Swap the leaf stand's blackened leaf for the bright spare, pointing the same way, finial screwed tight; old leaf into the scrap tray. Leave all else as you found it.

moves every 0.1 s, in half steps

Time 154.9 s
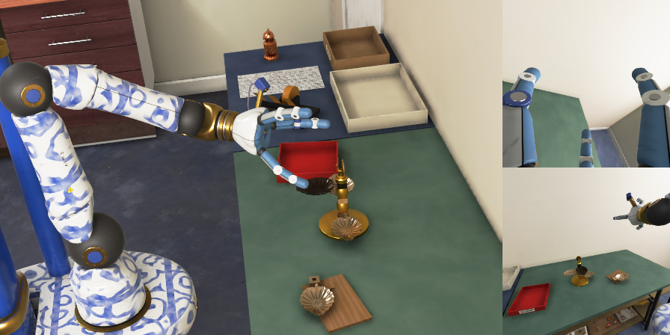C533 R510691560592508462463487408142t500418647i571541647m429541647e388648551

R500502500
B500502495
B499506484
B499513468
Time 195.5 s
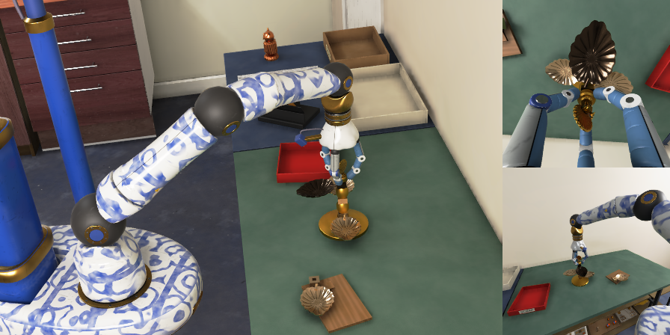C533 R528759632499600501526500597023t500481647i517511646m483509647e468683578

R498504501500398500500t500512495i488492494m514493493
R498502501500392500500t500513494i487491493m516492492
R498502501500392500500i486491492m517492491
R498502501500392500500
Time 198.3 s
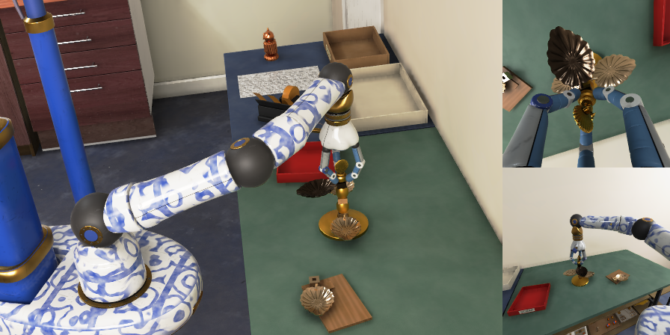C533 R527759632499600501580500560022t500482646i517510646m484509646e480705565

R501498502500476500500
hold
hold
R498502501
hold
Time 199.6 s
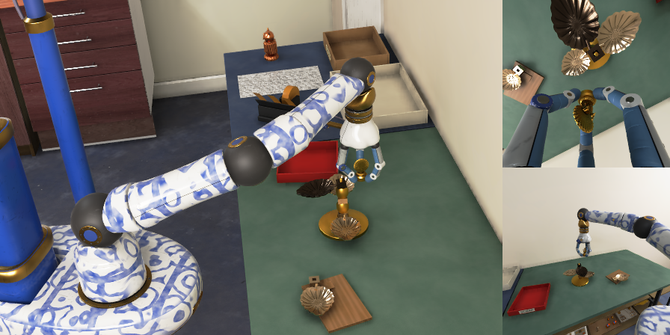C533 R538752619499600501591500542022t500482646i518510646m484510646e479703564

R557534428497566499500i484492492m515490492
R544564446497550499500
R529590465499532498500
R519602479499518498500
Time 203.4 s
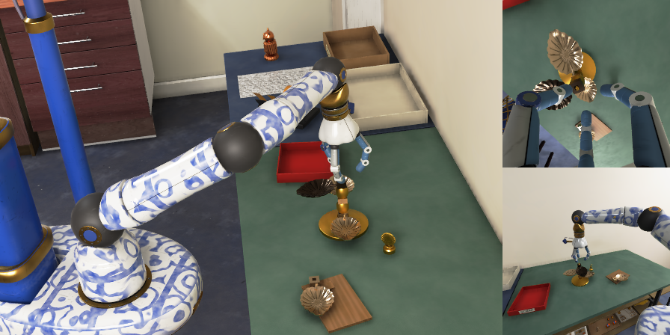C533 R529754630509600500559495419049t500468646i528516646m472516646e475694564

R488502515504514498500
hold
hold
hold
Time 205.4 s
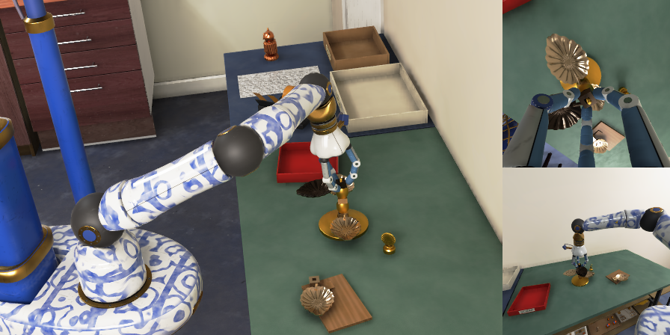C533 R526763632516599501551492414024t500480647i517510647m483511647e476695561

R499502498500498500500t500516492i481489488m518488489
Rt500514493i484491491m515490492
R502500499t500515493i483490490m516489491
R504500500t500516492i481488489m518488490
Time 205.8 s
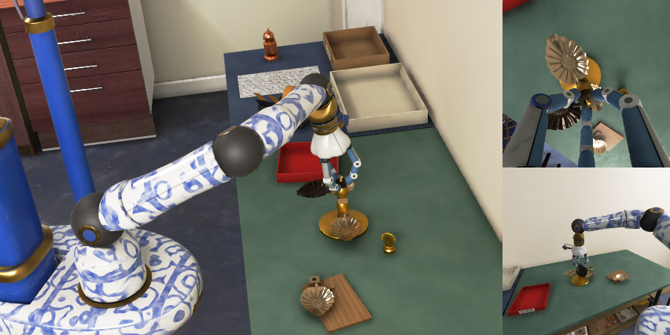C533 R527763632516599501552492415021t500482646i515509645m484510646e476695561

R506500499t500513494i485491492m515490492
R506500499
Rt500516492i484490491m519490490
Rt500518491i482489489m521489488
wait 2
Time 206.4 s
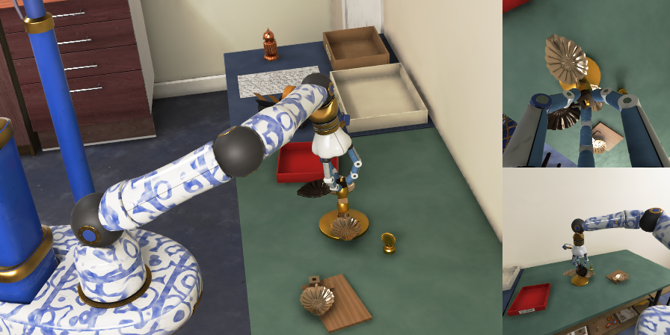C533 R527763632516599501552492415020t500482646i514508645m483510646e476695561

R504488500499500507500
R504474500500500513500
R502462504502502508500
R497456511504504500500t500515492i485490491m518490490
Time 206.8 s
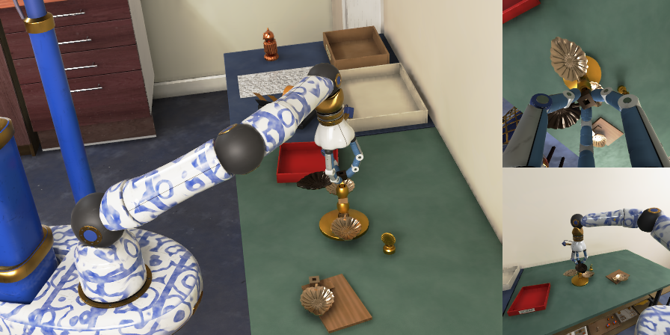C533 R528757632510599502552496414020t500482646i514508645m484510646e476695563

R491460536512512489500t500517491i484489489m520489488
R486472564524520481500t500512494i489492494m514491493
R480486580531526477500t500514493i486491492m516490491
R480496587536528479500t500516492i483490490m518488489
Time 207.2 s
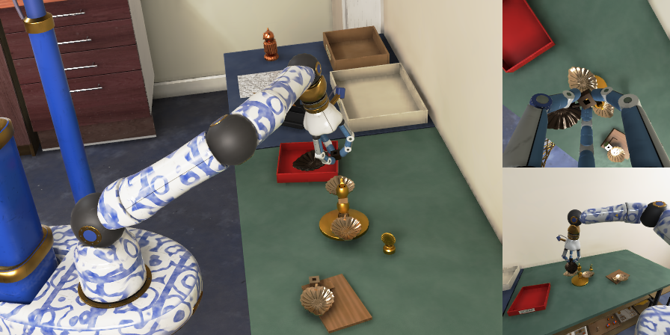C533 R525751647525595516537506407020t500482646i515508645m484511646e473690563

R479504594540530482500t500518491i481488488m520487488
R477512595540530486500
R479526594533530499500
R483540590523528513500
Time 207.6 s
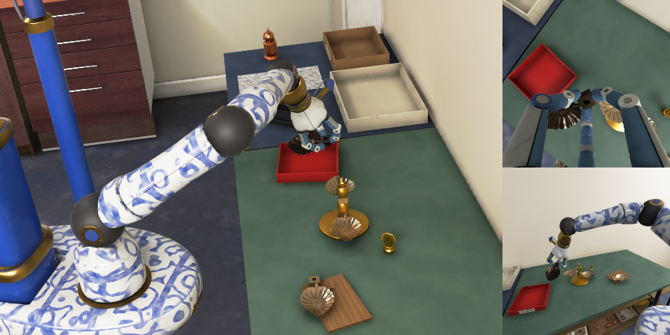C533 R521754665536588531519526405020t500482646i515508645m484510646e472688569

R486554586513528525500
R486562582508528532500
R487566579503530537500
R489562575500528536500
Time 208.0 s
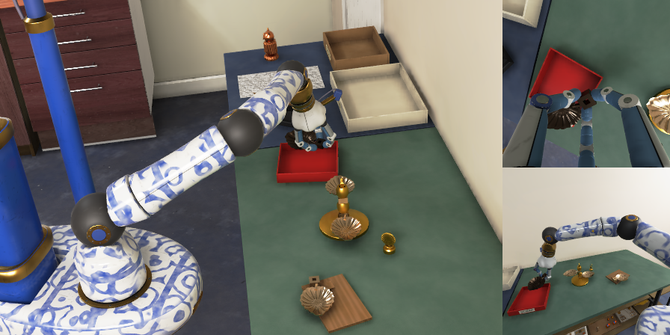C533 R518768685520594529487532406020t500482646i515508645m484510646e475701589

R487558567500524531500
R489550557499522525500
R492538542498518519500
R495524530499512512500
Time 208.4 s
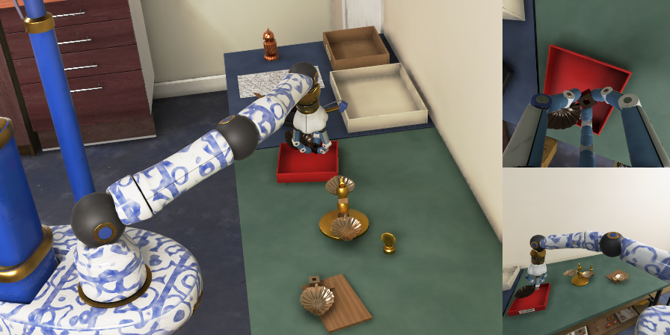C533 R515777696507596526469527409020t500482646i515508645m484510646e471715608

R498510514
R499504503501502502500
hold
R502500499
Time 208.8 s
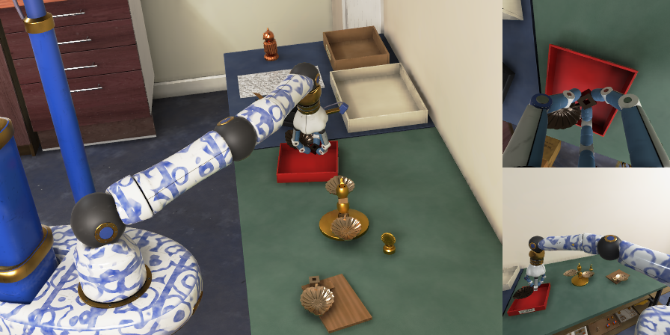C533 R515779698505596526466526410020t500482646i515508645m484510646e470717612

hold
hold
R499510498496500493500i481489489m519486488
R501520497494500488500
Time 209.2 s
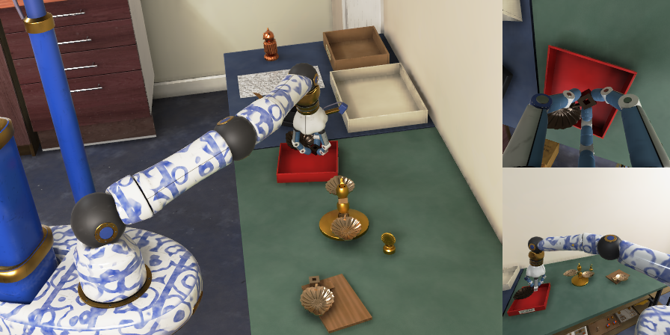C533 R515780698508597524467526409020t500482646i515508645m484510646e470717612

R500534500495500489500
R500544500496500493500
R500544500
R500536500
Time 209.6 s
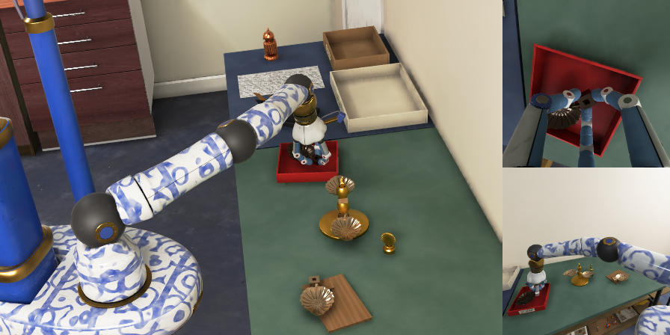C533 R515788698513597522468525409020t500482646i514508645m484510646e470719612

R500526500
R500520500
R499512498
hold
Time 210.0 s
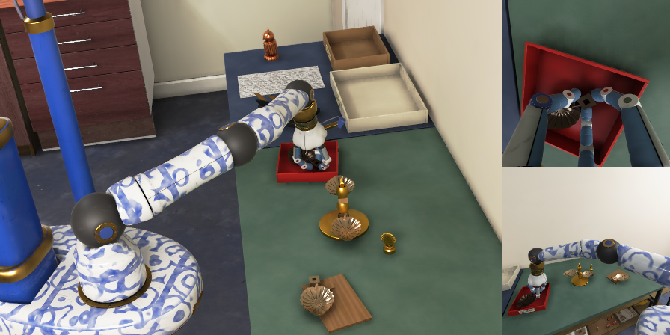C533 R515791698513597522468525409020t500482646i514508645m484510646e470721612

hold
R500504500
Rt500514493i486491492m514490492
Rt500505498i495497498m505496498
R500502500500502500500t500499500i501500500m499500500
Rt500499500i501501500m499501500
R500500500t500499500i501501500m499501500
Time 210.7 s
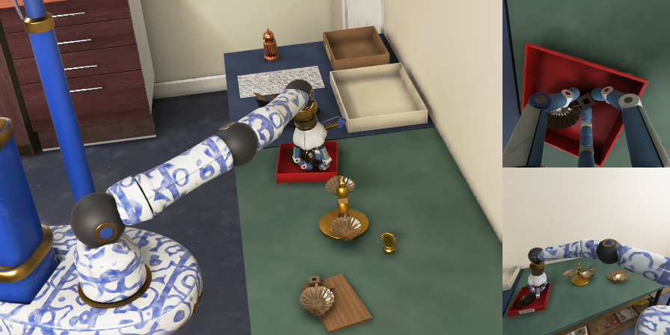C533 R516791697513597522467525409024t500479647i516509646m482510646e470721612

R498488496t500499499i501501500m498501500
R496472493499498498500t500495499i505503500m495503500
R496454488499496498500t500488499i510506500m489506500
R495442482500492496500t500490501i510506501m491505501
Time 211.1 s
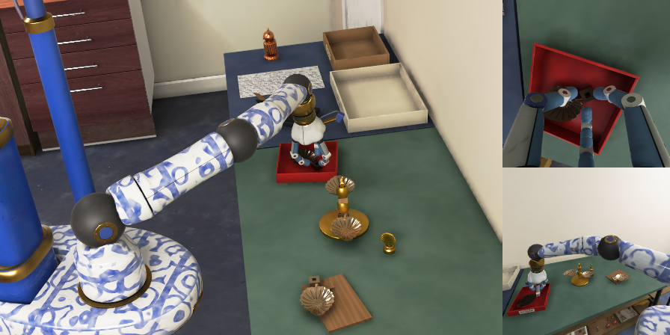C533 R515785696513597521469525408034t500474646i520511646m478513646e471717610

R496446462499480489500t500494501m495503501
R496456439499468480500e527440412
R494468422496458475500
R492480414494452471500
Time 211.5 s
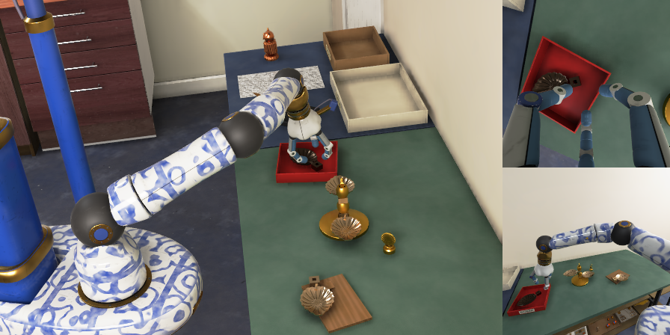C533 R514775684522595524493526404047t500468647i527515646m472516647e475704592

R490488406492450468500
R493494403489450465500
R491498399486448464500
R489502395483448464500e475450403
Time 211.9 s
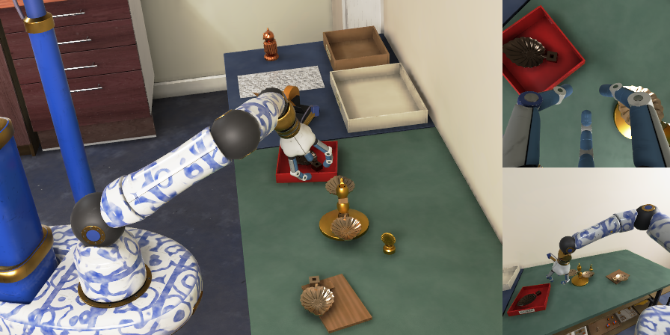C533 R513772663536589529536515408048t500468647i527516646m473516647e474691570

R489502395480448465500e469456410
R492504396475448470500
R492504394472448476500
R491502395468450482500
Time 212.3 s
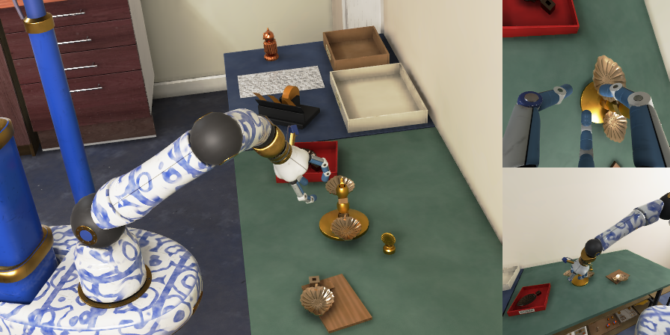C533 R511772640545584531570488430048t500468647i527516646m473516647e466681551

R492502396463448490500e454468433
R493502395461448498500e460482435
R498500395461446507500e466496434
R498500395459444512500e477514433
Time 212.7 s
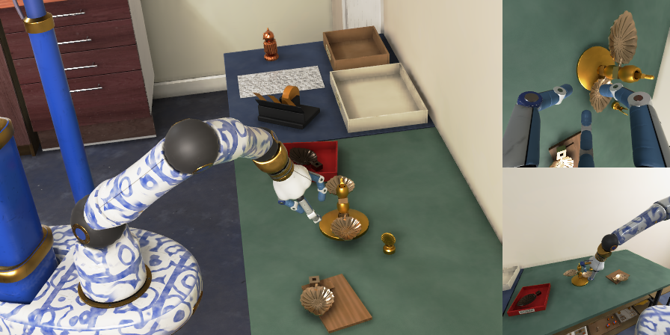C533 R509772617537590524590471468048t500468647i527516646m473516647e457677536

R498502395462442517500e488530432
R496504396464442521500e491536439
R496506396467440524500
R495510399472440524500
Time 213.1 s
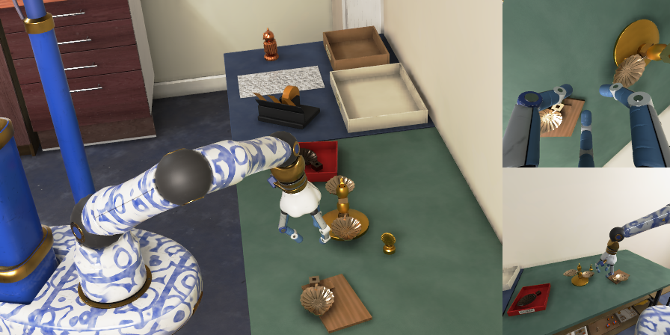C533 R508772596520597513597479512048t500468647i527516646m473516647e454684523

R496520410476446524500
R497528425481456521500
R500530453488470515500
R500530478493486508500
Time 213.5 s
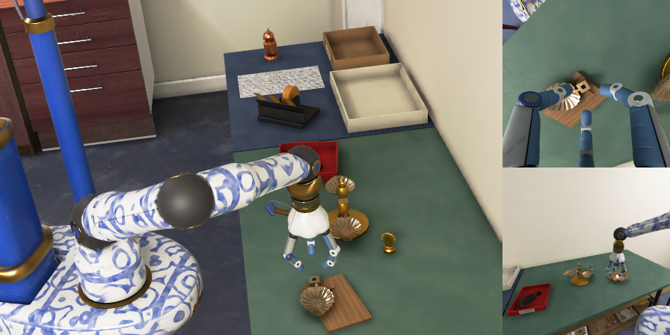C533 R506777577501600502586498551048t500468647i527516646m473516647e455691517

R499520494
hold
hold
R501514497507498501500t500503500i498499500m503498500
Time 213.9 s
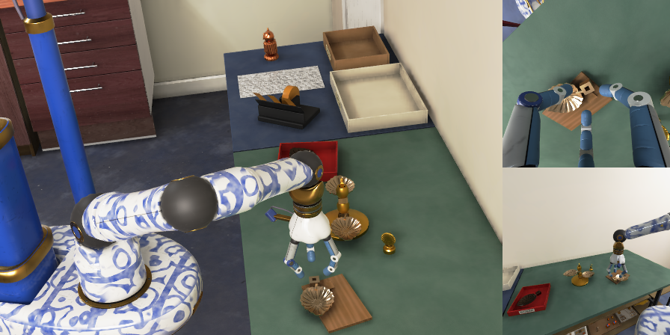C533 R506780576500600500585500553048t500468647i527516646m473516647e456692517

R500526496512498501500t500503499i497498499m504497499
R500534496512500501500t500509497i490494496m511493496
R499538498507500501500t500501500i499500500m501499500
R500536500504500500500t500506498i493496498m508496497
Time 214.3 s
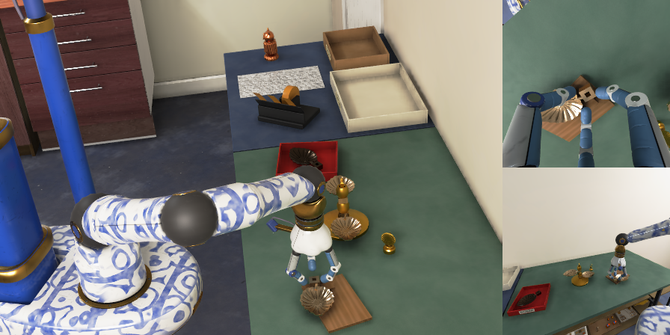C533 R506786575499600508584497553033t500474645i521512644m480512645e456698513

R500526500t500498501i503502502m496502501
R500514500t500499501m497502501
Rt500497502
R500504500
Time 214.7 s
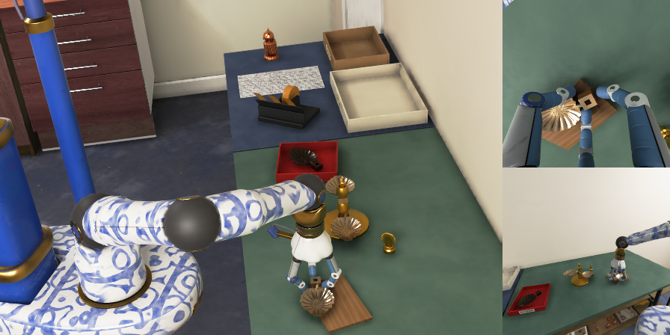C533 R506789575499600509584496553038t500472647i524514646m478513646e456700513

Rm498501501
hold
Rm497501502
Rt500506499i496498500m503498501
Rt500512500i491495501m508495501
Rt500512500i490494501m509494501
Rt500503500i497498500m502498500
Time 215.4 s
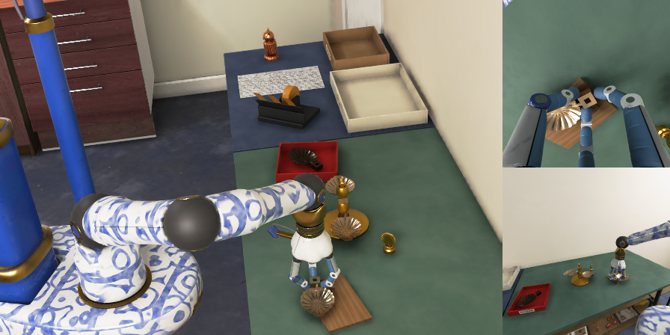C533 R506789575499600508584496553024t500481647i518510647m482511647e456699513

Rt500506496i492495495m509494495
Rt500513492i484491489m517489489
Rt500517491i480489487m522486486
Rt500514493i484492491m518489490
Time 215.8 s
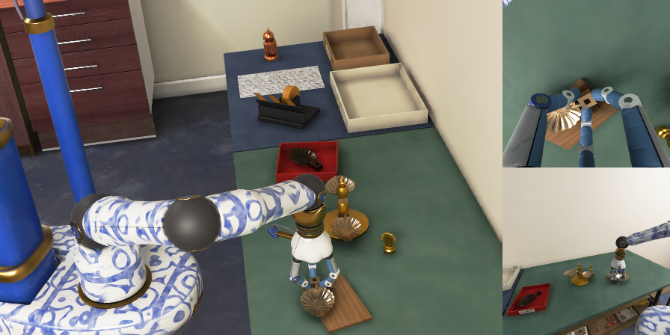C533 R506790575499600508584496553020t500482646i515508645m484510646e456700513

Rt500510495i489494494m514491492
hold
Rm514490492
Rt500511495
hold
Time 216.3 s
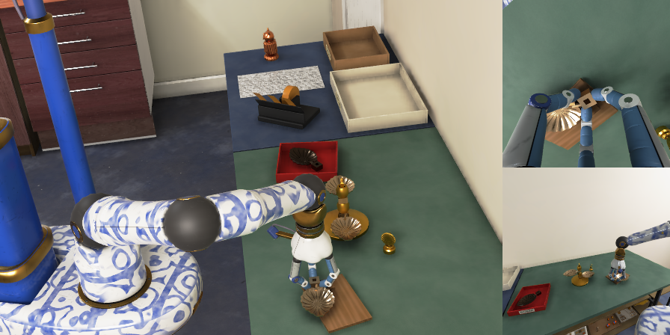C533 R506790575499600508584496553021t500481646i516508645m484510645e456700513

R500494500
R500478500
R500458504500502500500
R502436508500506500500
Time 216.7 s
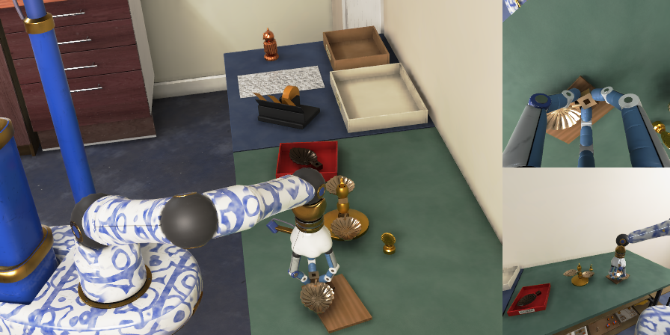C533 R506784576499600509585496553021t500481646i515508645m484510646e455697513

R507420519498514501500t500513494i487494493m515488491
R513414534497528504500t500515493i485493492m517487489
R521422554497542504500t500517491i483492490m520485487
R529438570497556504500
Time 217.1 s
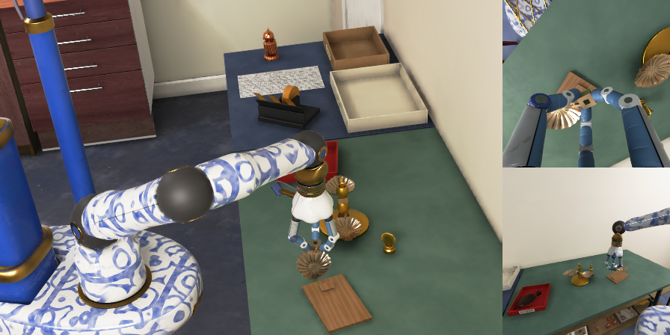C533 R509766583499600507594498535020t500482646i515508645m483510645e455688521

R533456582496566505500t500516492i484492491
R534474588496570505500
R535484590497570504500
R535488590496572502500
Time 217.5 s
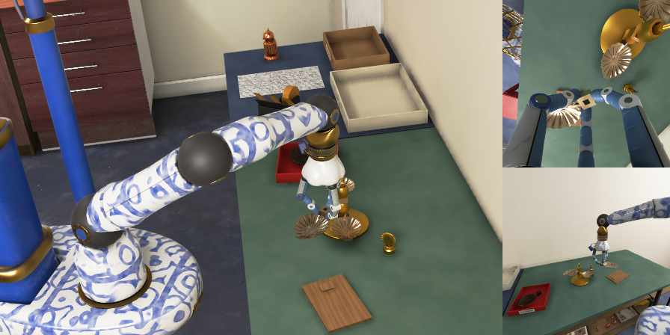C533 R517759602498600505599503484020t500482645i514508644m483509645e463683540

R535488590496574502500
R535488590496572500500
R533490582496568500500
R531490578496564500500
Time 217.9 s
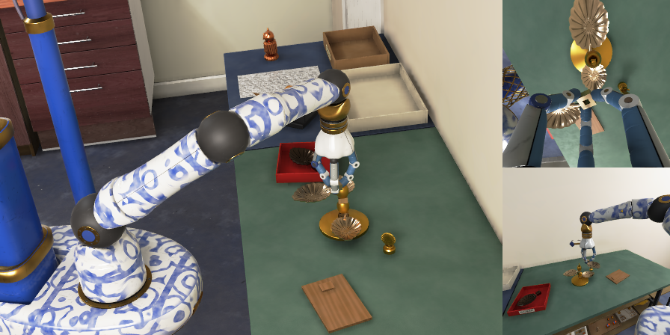C533 R524756621497600502576503435020t500482645i514508644m483509645e470686561

R526492563497552499500
R518496543497536499500i485492493m520485487
R510498524499522498500
hold
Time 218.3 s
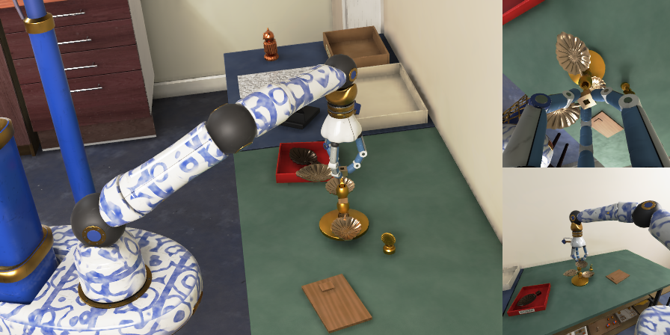C533 R528754632497600500553502415020t500482645i514508645m483509645e473690574

R501502502
hold
hold
R499504498501500497500
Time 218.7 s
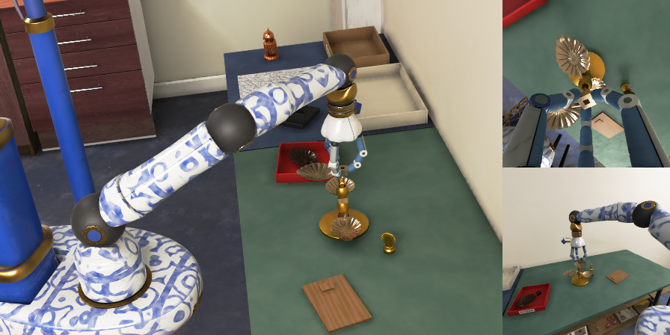C533 R529755632498600500553502415020t500482645i514508645m483509645e473690574

R496508497501498493500
R493510499502496490500
R494510501502496490500
R496512500
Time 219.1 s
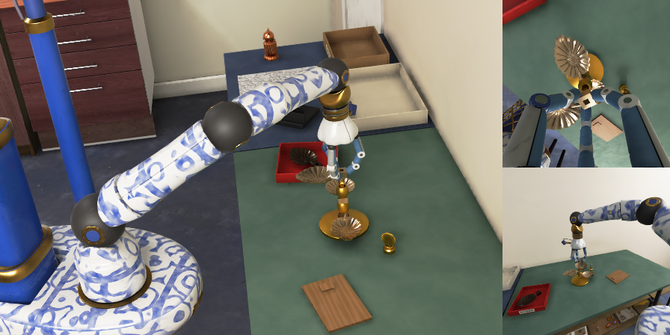C533 R528756632503600501554499416020t500482645i514508645m483509645e471687571

R499514498t499517491i486491492m520484486
R500512500
R498512501
R497512499
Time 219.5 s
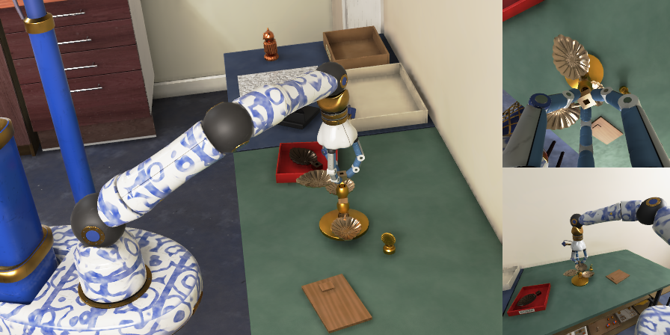C533 R528759632505600501555499416020t500481645i515508645m483509645e471687570

R499514498
R500512500
R500512500
R500512500
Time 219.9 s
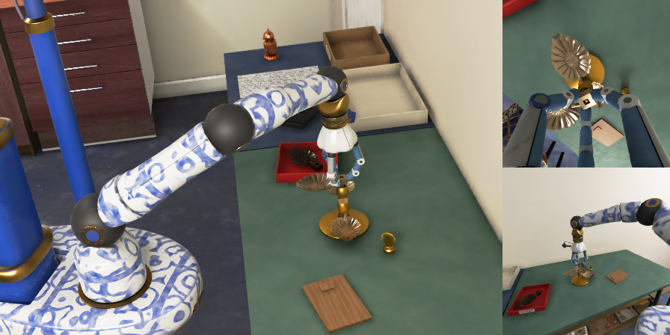C533 R528761632505600501555499416020t500481645i515508645m483509645e472688570

R500512500
R500514500
R500514500
Rt499517491i487492493
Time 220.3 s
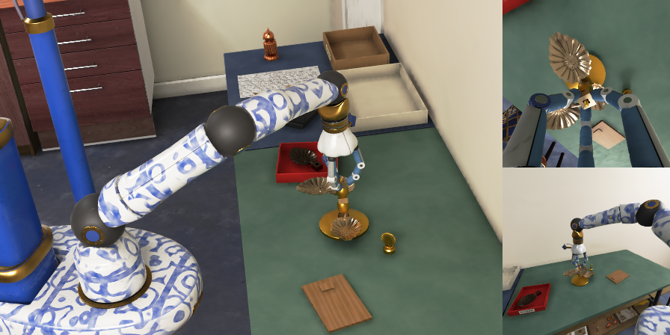C533 R528764632504600501555499416020t500481645i515508645m483509645e472689570

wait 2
Rt500511495i492495496m513490492
Rt500502499i498499499m502498499
Rt500499500i501500500m499500500
R500498500499502498500t500499500i501501500m499501500
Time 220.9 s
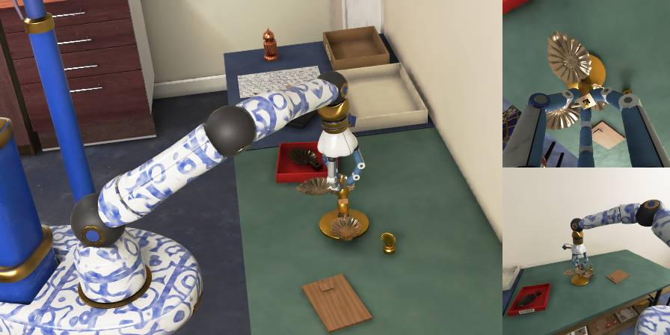C533 R528764632505600501555499416023t500480646i515508645m482510646e472689570

R500486500499500498500t500498500i502501500m499501500
R501468497501496497500t500498500i502501500m499501500
R505450488505490488500t500492500i508505501m494503500
R511440478508482476500t500487500i513508501m489507500
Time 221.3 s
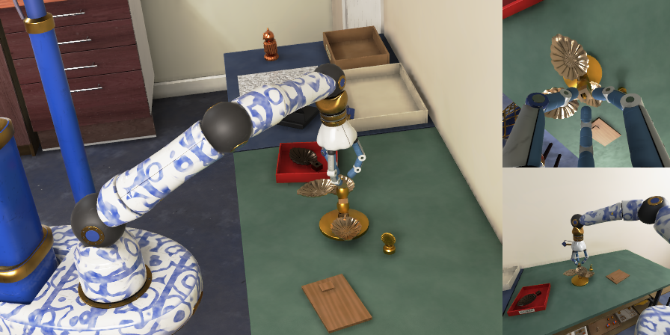C533 R528759632507600502556498417027t500478646i517509645m480511646e470685568

R523450466509472457500t500483500i517510501m485509500
R531470455509462444500t500481501i518511501m483510501
R534488449505458439500t500481500i518510500m483510500
R536498448499456446500t500484500i515509500m485509500
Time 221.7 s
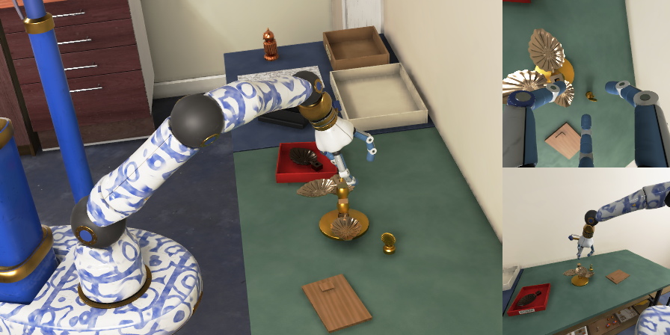C533 R535749623539591513570480431067t500457647i535520647m464521647e458672553

R542502447485454479500
R549504443469454514500m495503500
R553514446464458539500
R544526455466462551500
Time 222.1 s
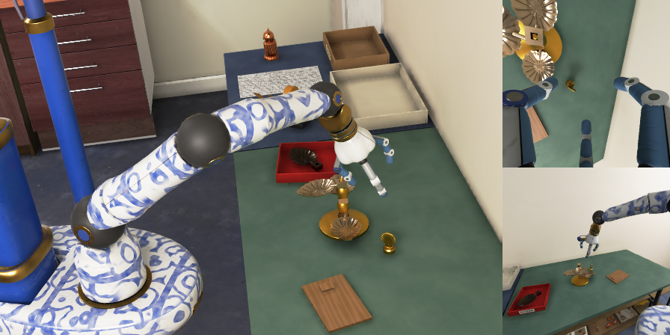C533 R545749611540590515587467463094t500445646i547527647m452528647e464681547

R534556465470466551500
R528584472476472546500
R518594482484482531500
R507590492492490515500
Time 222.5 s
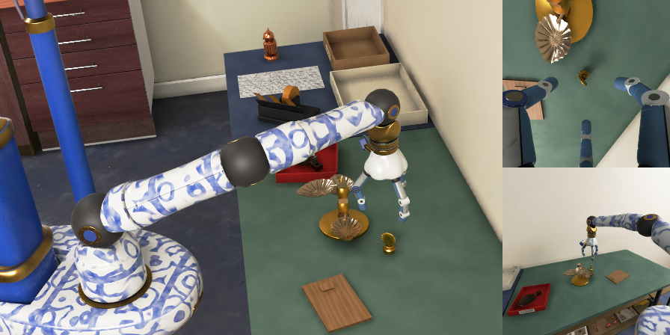C533 R551765603502600502600498491094t500445646i548528647m452528647e479703561

R502568495496496506500
R502546499
R499524503
R498510501
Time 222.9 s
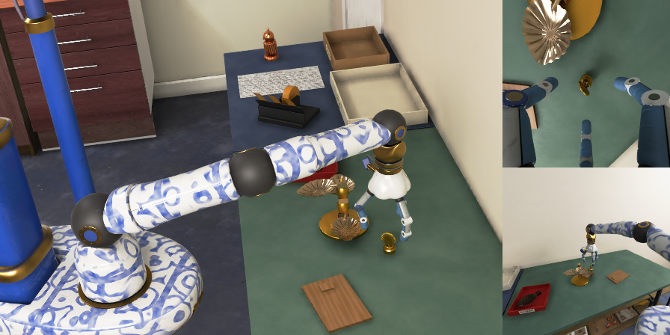C533 R551776603499600501600501493094t500445646i548528647m452528647e481709563

hold
hold
R500512500t500504500i498499500m502498500
R499528503t500509500i493496500m507496500
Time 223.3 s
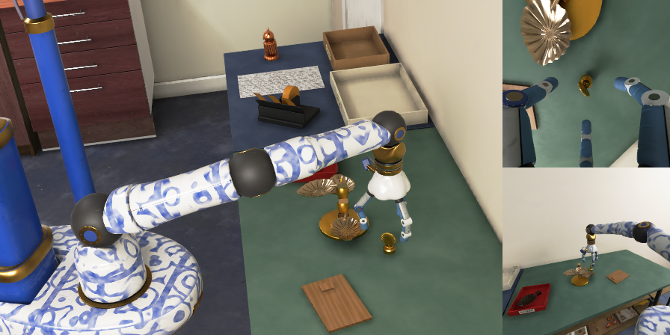C533 R552776603499600501600501493094t500445646i548528647m452528647e481709562

R499546503t500513500i490494500m510494500
R498556501t500512500i490494500m511494500
R500556500t500511500i490494500m510494500
R500548500t500511500i490494500m510494500
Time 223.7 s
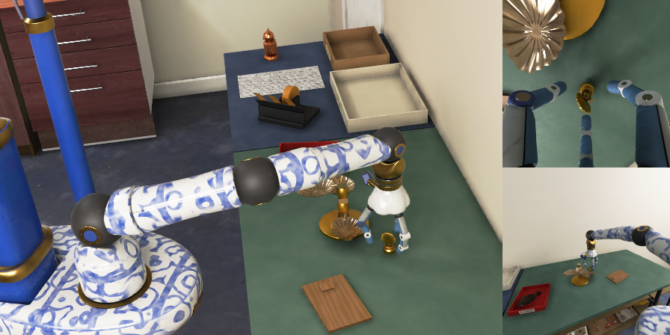C533 R551787603499600501600501493067t500460646i537521647m464521647e482714562

R500536500t500512500i490494500m511494500
R500526500t500512500i489494500m511494500
R500514500t500512500i489494500m511494500
Rt500512500i489494500m511494500
